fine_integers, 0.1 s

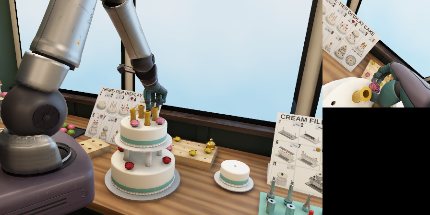R 506 235 1068, 0 0 -100, 87 49 0, 22, tips 15 28 124, 24 64 125, 6 66 125, -10 43 56, -22 42 50. Base. Camera -14 -501 1343, 59 76 -28, 80 -60 4
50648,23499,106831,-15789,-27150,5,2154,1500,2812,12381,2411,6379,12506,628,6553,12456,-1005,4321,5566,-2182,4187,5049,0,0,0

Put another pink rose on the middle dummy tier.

50650,23503,106314,-15798,-27157,-11,672,1540,3805,12088,2270,5959,12436,609,6103,12297,-1018,4347,5548,-2142,4187,5047,-6,8,0
